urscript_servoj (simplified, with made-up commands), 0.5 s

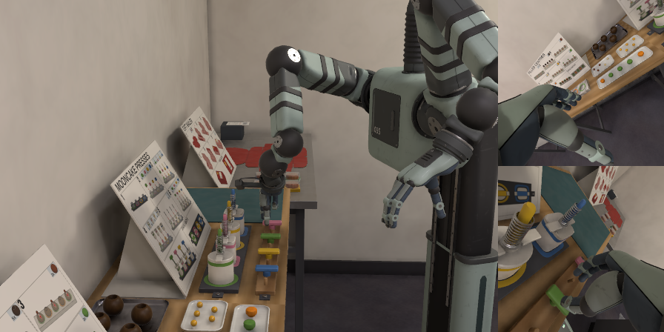R joints 113 -11 41 100 71 -30 107, 396 -128 66, 1 0 -100, -23 -97 0, 33, tips 13 16 105, 20 62 105, 6 62 105, -8 34 56. L joints 156 11 -82 126 -62 -16 -48, 308 471 273, 0 0 -100, -100 0 0, 81, tips 13 10 103, 18 -89 104, 3 -89 105, -11 -90 102. Torso joints 807. Base. Camera 805 1329 625, -23 -94 -26, -97 25 -2
right: servoj([1.9745, -0.1945, 0.7104, 1.7392, 1.2309, -0.5206, 1.8699])
right: rq_move(149)
right: set_thumb([0.013, 0.016, 0.105])
right: set_index([0.020, 0.062, 0.105])
right: set_middle([0.006, 0.062, 0.105])
right: set_ring([-0.008, 0.034, 0.056])
left: servoj([2.7314, 0.1843, -1.4378, 2.1960, -1.0852, -0.2750, -0.8430])
left: rq_move(0)
left: set_thumb([0.013, 0.010, 0.103])
left: set_index([0.018, -0.089, 0.104])
left: set_middle([0.003, -0.089, 0.105])
left: set_ring([-0.011, -0.090, 0.102])
set_torso([0.807])
set_base([0.000, 0.000, 0.0000])

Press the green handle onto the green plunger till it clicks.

right: servoj([1.9048, -0.2178, 0.7103, 1.6677, 1.2377, -0.5591, 1.9447])
set_base([0.000, 0.000, 0.0002])
